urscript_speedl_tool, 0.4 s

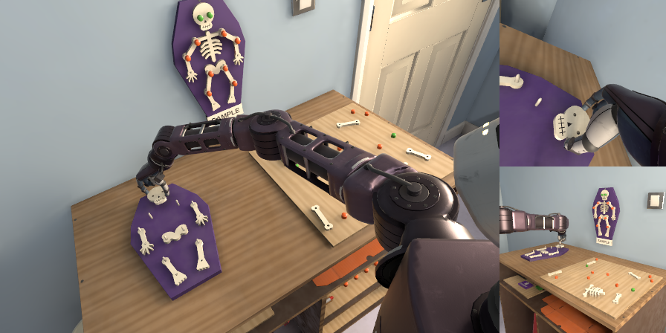R -352 595 547, 0 100 -3, -98 1 20, 35, tips 13 7 105, 13 71 106, 5 37 57, -8 35 50, -18 34 46. Base. Camera 640, -9 69 72, 99 13 0

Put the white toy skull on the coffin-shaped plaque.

speedl(in_tool([0.000, 0.001, 0.011, 0.00, 0.00, 0.00]), a=5)
rq_move(193)
set_thumb([0.000, 0.000, 0.000])
set_index([0.000, 0.000, 0.000])
set_middle([0.000, 0.000, 0.000])
set_ring([0.000, 0.000, 0.000])
set_little([0.000, 0.000, 0.000])
set_base([0.000, 0.000, 0.000])
